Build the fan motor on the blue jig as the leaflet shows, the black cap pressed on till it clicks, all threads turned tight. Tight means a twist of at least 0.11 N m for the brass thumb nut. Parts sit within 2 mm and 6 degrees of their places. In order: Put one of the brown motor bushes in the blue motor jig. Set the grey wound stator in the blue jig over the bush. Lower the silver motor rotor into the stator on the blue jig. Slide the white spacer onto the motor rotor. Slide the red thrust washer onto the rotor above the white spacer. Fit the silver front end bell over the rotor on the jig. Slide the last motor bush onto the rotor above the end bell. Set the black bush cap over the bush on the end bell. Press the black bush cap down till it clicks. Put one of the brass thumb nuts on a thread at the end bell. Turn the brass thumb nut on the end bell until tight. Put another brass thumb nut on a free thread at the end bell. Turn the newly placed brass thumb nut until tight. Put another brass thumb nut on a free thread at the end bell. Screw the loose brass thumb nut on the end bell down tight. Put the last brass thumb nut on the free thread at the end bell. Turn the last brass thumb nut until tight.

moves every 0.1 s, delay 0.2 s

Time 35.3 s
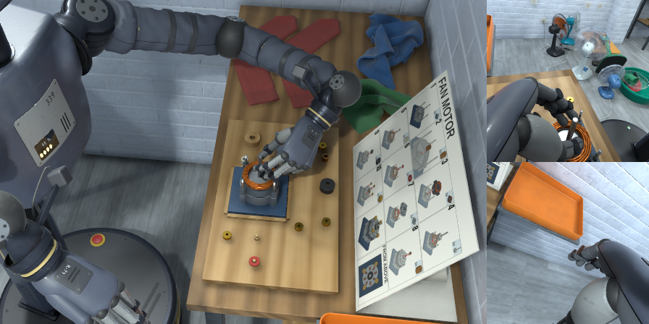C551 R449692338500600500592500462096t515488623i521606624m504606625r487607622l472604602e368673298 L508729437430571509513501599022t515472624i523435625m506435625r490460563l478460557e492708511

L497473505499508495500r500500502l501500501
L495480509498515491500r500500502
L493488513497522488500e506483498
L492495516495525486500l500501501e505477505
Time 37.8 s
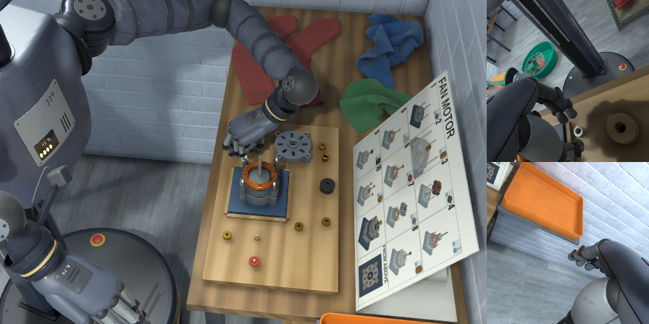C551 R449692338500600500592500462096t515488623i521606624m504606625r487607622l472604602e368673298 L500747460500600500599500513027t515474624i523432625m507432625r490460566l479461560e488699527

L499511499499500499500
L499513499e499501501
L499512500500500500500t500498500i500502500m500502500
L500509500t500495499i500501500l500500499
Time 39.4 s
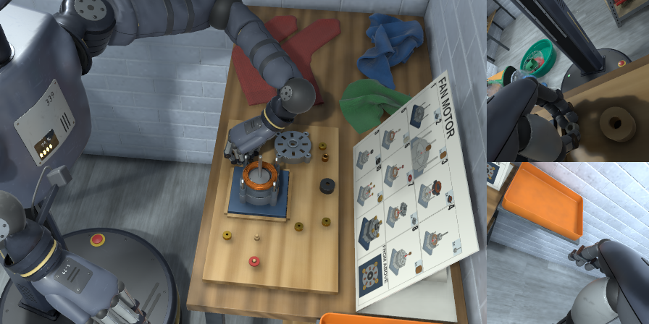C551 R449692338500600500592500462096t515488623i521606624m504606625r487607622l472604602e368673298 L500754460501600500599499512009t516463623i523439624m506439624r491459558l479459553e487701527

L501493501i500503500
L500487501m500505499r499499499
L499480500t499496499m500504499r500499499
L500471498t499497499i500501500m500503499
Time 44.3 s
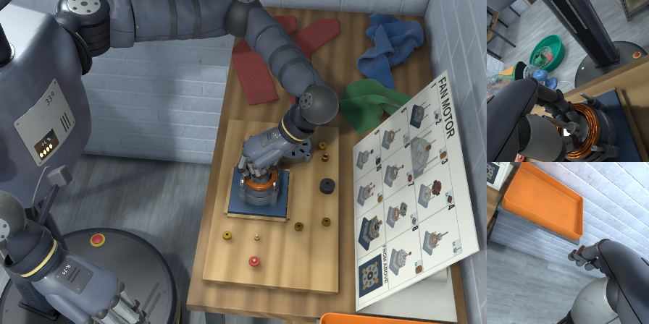C551 R449692338500600500592500462096t515488623i521606624m504606625r487607622l472604602e368673298 L508736437502600498599498513014t516465624i524437625m506436625r490457557l478458551e498690507

L499474490t499510500i500493500r500503506l501503504
L498487479t499507500r500500504l501501505
L498502469t500504500r500500504e506500473
L498516460r500500502l500500503e506504465
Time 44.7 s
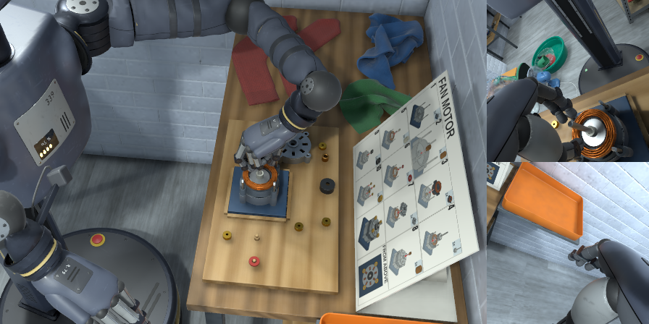C551 R449692338500600500592500462096t515488623i521606624m504606625r487607622l472604602e368673298 L507727432502600498599498513031t515475624i524430625m506430625r490459562l479461555e500687502

L498524455r500500502e504509460
L497527453501500501500r500500502l500500502e501511456
L497527452r500500502e498512453
L496527454r500501501l500500501e496511453
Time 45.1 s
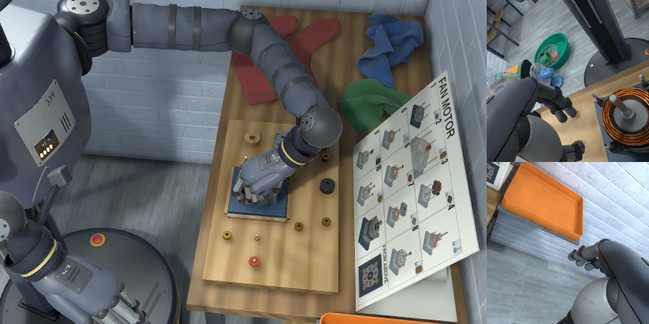C551 R449692338500600500592500462096t515488623i521606624m504606625r487607622l472604602e368673298 L506734416502600499599499513033t515477624i524429625m506429625r490459564l479461558e501689490

L497524459
L498518469500499500500
L498512480
L500505491
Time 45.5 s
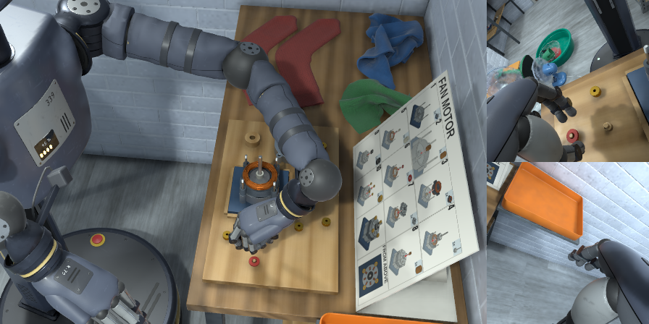C551 R449692338500600500592500461096t515488623i521606624m504606625r487607622l472604602e368673298 L505745397501600500599499513033t515477624i524429625m506429625r490460566l478461559e500693469

L500501498
L500500500
hold
L500501500
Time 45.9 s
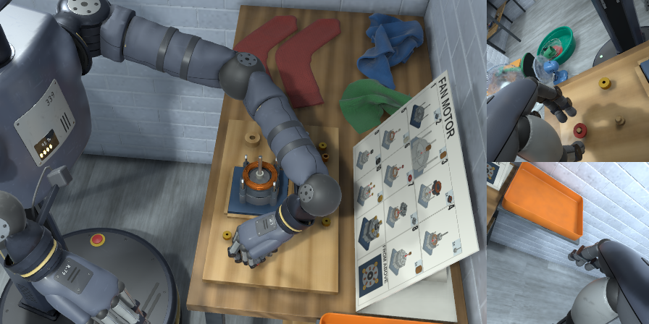C551 R449692338500600500592500462096t515488623i521606624m504606625r487607622l472604602e368673298 L504748393501600500599499513033t515477624i524429625m506429625r490460566l478461559e498695463

L498506499500501500500
L497511499
L498512499
L500511500t500498500i500502500m500502500
L500508500t500497500m500501500
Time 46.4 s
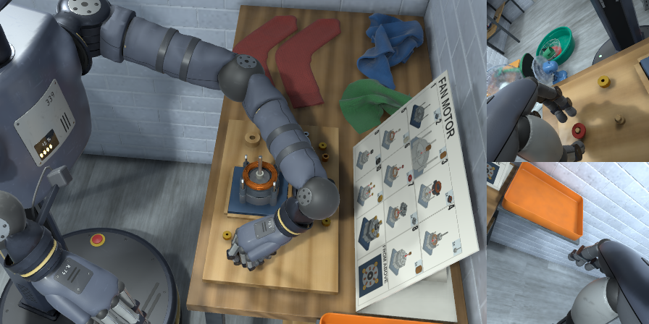C551 R449692338500600500592500462096t515488623i521606624m504606625r487607622l472604602e368673298 L504751393501600500599499512033t515477624i524429625m506429625r490460566l478461559e497697462

L500505500t500498500i500502500m500502500
Lt500498500
Lt500500501
Lt500497500i500502500m500501500
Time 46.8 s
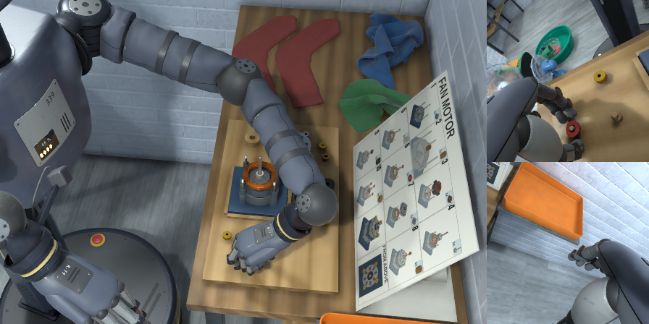C551 R449692338500600500592500462096t515488623i521606624m504606625r487607622l472604602e368673298 L504754392501600500599499513029t515475624i524431625m506431625r490460566l478461559e497698462

Lt500498500i500503500m500502500
Lt500495500i500505500m500504500
Li500505500m500504500
Lt499496500i500505500m500504500
Lt499496500i500505500m500504500
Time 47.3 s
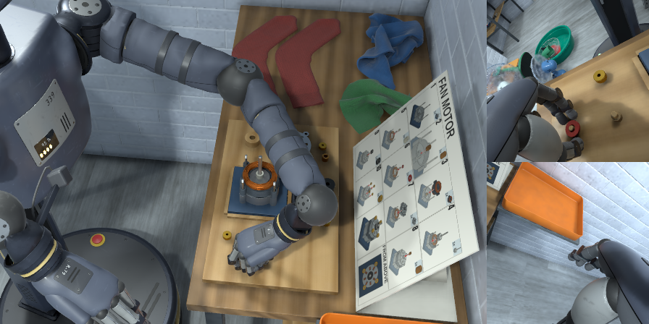C551 R449692338500600500592500462096t515488623i521606624m504606625r487607622l472604602e368673298 L504754392501600500599499513023t516472624i524434625m506433625r490460566l478461559e497698462

Lt499500500i500501500m500504500
Lt500501500m500504501
Lt501497499i500502499m501500500
Lt501491498i499505499m500501499r500500499l500500499
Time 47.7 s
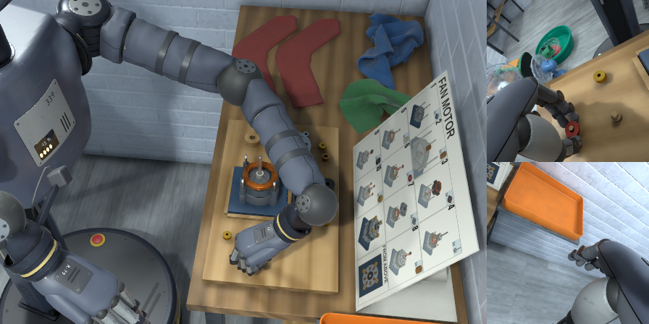C551 R449692338500600500592500462096t515488623i521606624m504606625r487607622l472604602e368673298 L504754392501600500599499513017t514470625i524438626m506438625r490460566l478461559e497698462

Lt501489497i499506499m500502498r500500497l501500497
hold
Lr500500497
Lt501492498i499506498m500504498r500500497l501500498
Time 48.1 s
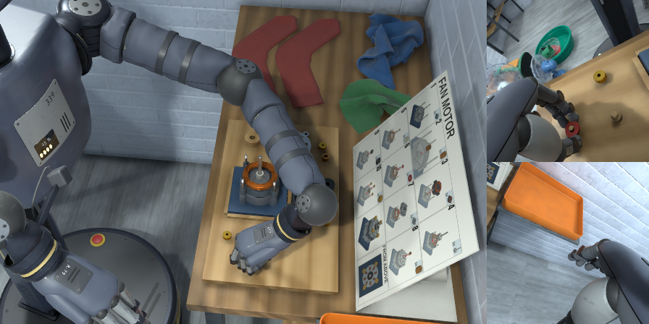C551 R449692338500600500592500462096t515488623i521606624m504606625r487607622l472604602e368673298 L504754392501600500599499513015t515468624i524439626m506438625r490460565l479461558e497698462

Ll500500498
Lr500500497l500500498
Lt501491498r500500497l500500498
L500498501l500499498
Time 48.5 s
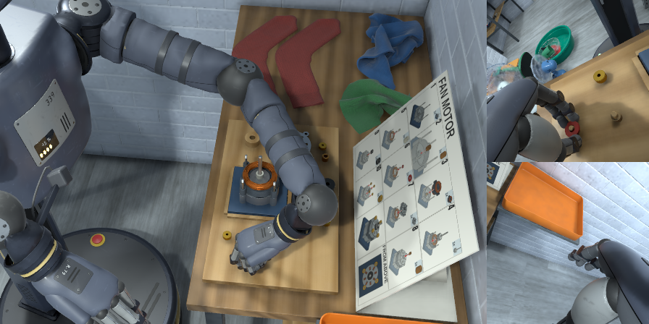C551 R449692338500600500592500462096t515488623i521606624m504606625r487607622l472604602e368673298 L504754392501600500599499513015t515468624i524439626m506439625r491460561l479461555e497698462

L500491502t501490497r499499498l500499498
L500482505r499499498
L501475513t501489497i499506498l500499499e507485516
L502470522r500499499l500499499
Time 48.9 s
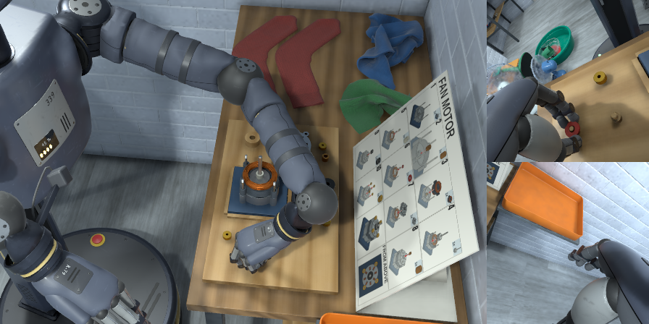C551 R449692338500600500592500462096t515488623i521606624m504606625r487607622l472604602e368673298 L504751393501600500599499513015t515468624i524439626m507439624r490460558l479460552e498697464

L502470532
L502472538
L503473540t502489497m499504499r500499499l500499499
L503473541t502488497
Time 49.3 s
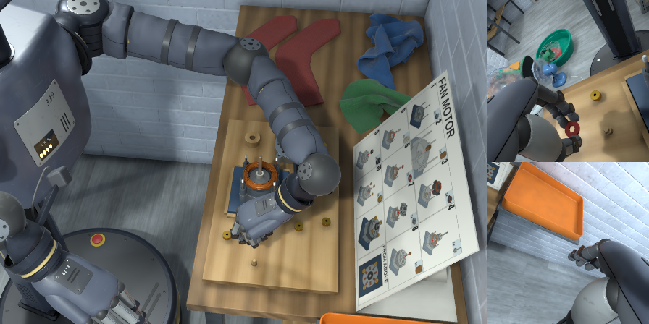C551 R449692338500600500592500462096t515488623i521606624m504606625r487607622l472604602e368673298 L505739404501600500599499513015t514468624i524439626m507439625r490459557l478459551e501691478

L502474541i499507498r500499499e500487538
L503474541e498485537
L503476538
L502479533
